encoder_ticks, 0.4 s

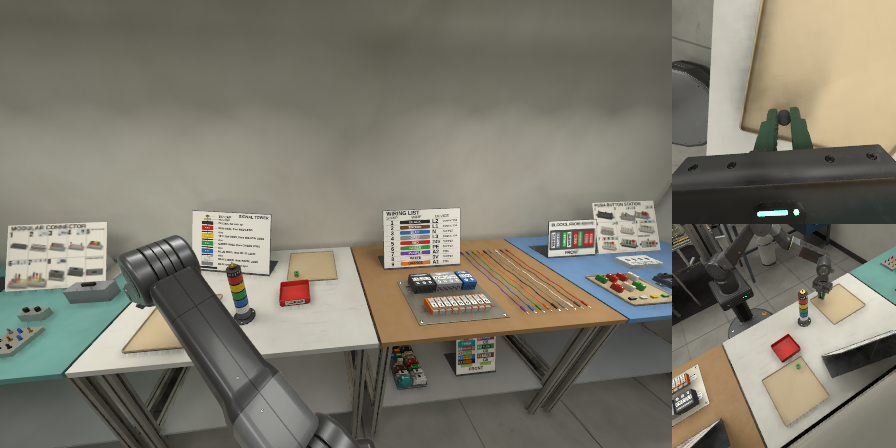R joints -49 64 52 0 64 118, 548 458 844, 0 0 -100, 94 35 0, 14. Torso joints 455. Camera -77 -8 1528, 89 -11 -44, -12 -99 0
1494,2771,2644,2051,2777,3389,14,455

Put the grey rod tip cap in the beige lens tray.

1493,2794,2650,2047,2746,3398,34,455
